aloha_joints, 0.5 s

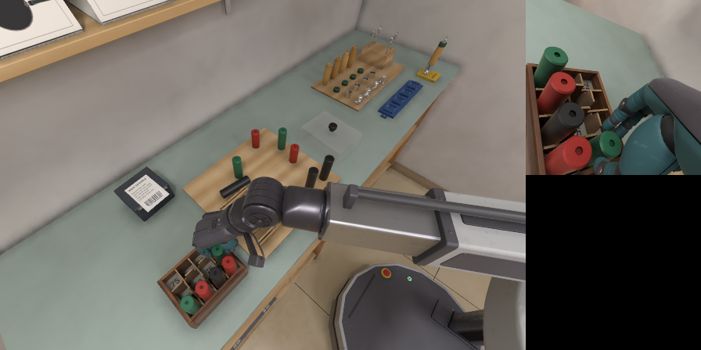R joints -31 89 138 8 -53 -15, 648 410 968, 0 -1 -100, 73 68 0, 30, tips 14 24 122, 24 68 123, 6 70 123, -7 29 65, -17 31 56. Torso joints 676. Base. Camera 438 480 1538, 39 -43 -81, -74 -67 0
[-0.549, 1.560, 0.138, 0.147, -0.929, -0.257, 0.32, 0.014, 0.024, 0.122, 0.024, 0.068, 0.123, 0.006, 0.070, 0.123, -0.007, 0.029, 0.065, -0.017, 0.031, 0.056, 0.676, 0.000, 0.000, 0.000]

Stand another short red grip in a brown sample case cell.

[-0.426, 1.615, 0.115, 0.214, -1.003, -0.363, 0.50, 0.015, 0.017, 0.122, 0.024, 0.078, 0.123, 0.006, 0.078, 0.123, -0.008, 0.031, 0.074, -0.018, 0.032, 0.068, 0.676, 0.000, 0.000, 0.000]
